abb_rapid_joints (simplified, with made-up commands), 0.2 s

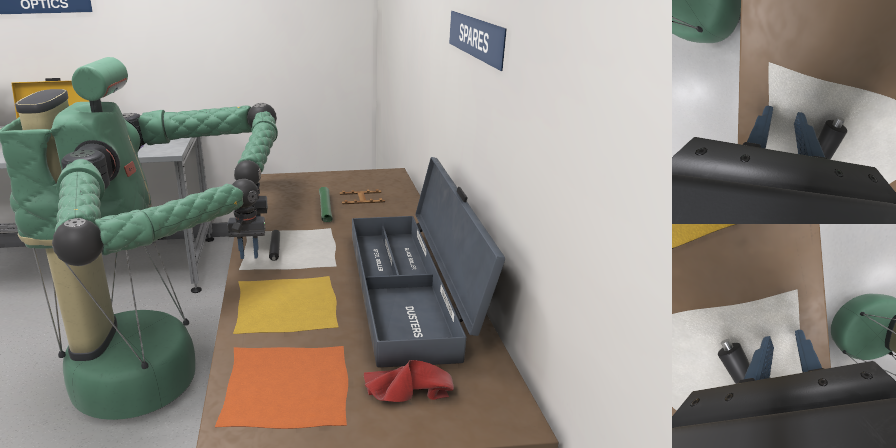R joints 90 77 -91 123 89 -89 -45, 613 -431 826, 0 0 -100, -100 -3 0, 32. L joints 95 3 -96 99 94 -83 7, 609 -265 830, 0 0 -100, 100 2 0, 32. Torso joints 505. Base. Camera 849 -2091 1686, 2 91 -42, 100 -3 -2
T_ROB_R: MoveAbsJ [89.8,76.6,-91.4,122.7,88.7,-88.7,-45.4], v10, fine, tool0;
T_ROB_R: g_MoveTo 32.0;
T_ROB_L: MoveAbsJ [95.3,3.3,-96.4,99.4,93.6,-83.1,6.8], v10, fine, tool0;
T_ROB_L: g_MoveTo 31.7;
Set_torso [505.2];
Set_base [0.0,0.0,0.0];

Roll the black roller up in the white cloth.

T_ROB_R: MoveAbsJ [89.3,76.6,-91.6,122.7,88.1,-88.0,-45.4], v40, fine, tool0;
T_ROB_L: MoveAbsJ [95.1,3.3,-97.2,99.4,93.4,-82.3,6.8], v50, fine, tool0;
Set_torso [506.4];
